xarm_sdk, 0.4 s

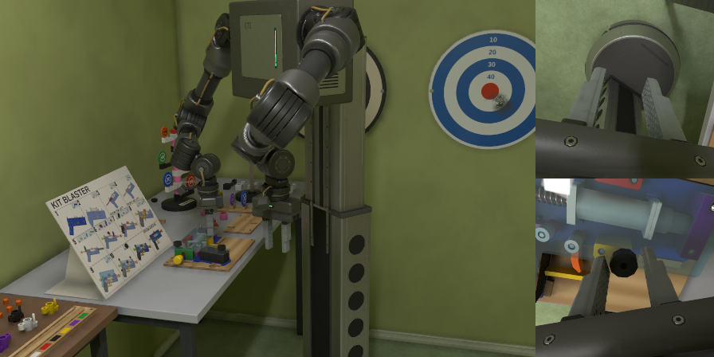R 193 -246 67, 0 0 -100, -40 -91 0, 33. L 249 250 181, 0 0 -100, 42 -91 0, 37. Base. Camera 992 1447 716, -50 -83 -25, -85 52 -3
right.set_servo_cartesian([192.9, -246.2, 67.2, 179.9, 0.1, -23.8])
right.set_gripper_position(253)
left.set_servo_cartesian([249.2, 249.8, 180.9, -179.8, 0.1, 25.0])
left.set_gripper_position(289)
base.move(0.0, 0.0, 0.0)

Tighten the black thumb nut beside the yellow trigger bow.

right.set_servo_cartesian([192.9, -245.9, 67.0, 179.9, 0.1, -17.7])
left.set_servo_cartesian([249.5, 249.9, 180.7, -179.8, 0.1, 25.0])
base.move(0.1, 0.0, 0.0)
